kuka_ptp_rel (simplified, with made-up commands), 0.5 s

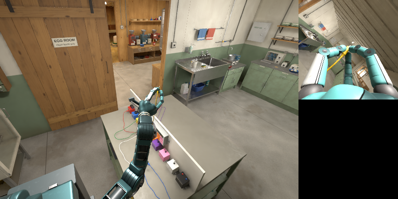R joints -113 81 87 42 -79 44, -254 558 1576, -46 78 43, 86 25 45, 10, tips 0 -15 152, 9 5 151, -13 7 152. Torso joints 644. Base. Camera 264 201 1943, -71 42 -56, 49 87 3

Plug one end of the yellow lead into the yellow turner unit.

PTP_REL {A1 -2.36, A2 5.57, A3 1.81, A4 -2.35, A5 3.23, A6 -0.97}
GRIP(0.0)
SET_middle({middle_x -0.1, middle_y -0.9, middle_z -0.4})
